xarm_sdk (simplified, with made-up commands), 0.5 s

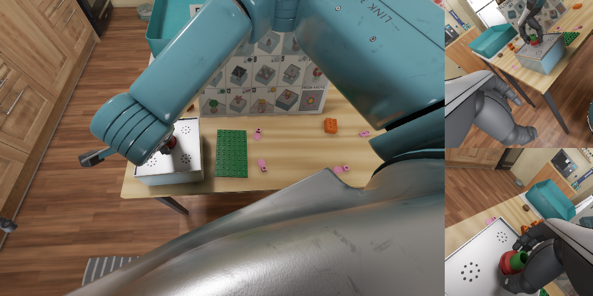R 402 12 114, 0 0 -100, 97 -25 0, 46, tips 15 16 125, 24 77 125, 6 77 125. L 291 324 162, -14 -14 -98, -76 65 1, 28, tips 15 -17 124, 15 -77 126, 7 -43 74. Base. Camera 147 -26 489, 42 -19 -89, -41 -91 0
right.set_servo_cartesian([401.8, 12.3, 113.9, -179.9, -0.1, 75.8])
right.set_gripper_position(406)
right.move_thumb(14.7, 15.9, 124.6)
right.move_index(23.9, 76.9, 125.4)
right.move_middle(6.2, 76.6, 125.3)
left.set_servo_cartesian([290.7, 324.2, 161.7, 179.1, -11.0, -130.7])
left.set_gripper_position(248)
left.move_thumb(15.2, -16.9, 124.5)
left.move_index(14.7, -76.6, 125.6)
left.move_middle(6.6, -43.4, 74.4)
base.move(0.0, 0.0, 0.0)

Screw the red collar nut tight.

right.set_servo_cartesian([401.2, 11.9, 114.1, -179.6, -0.2, 138.0])
right.set_gripper_position(415)
right.move_thumb(14.8, 15.5, 124.6)
right.move_index(23.9, 77.3, 125.4)
right.move_middle(6.1, 77.0, 125.2)
left.set_servo_cartesian([290.8, 324.0, 161.9, 179.1, -11.0, -130.7])
left.move_thumb(14.4, -16.5, 124.5)
left.move_middle(6.6, -43.4, 74.6)
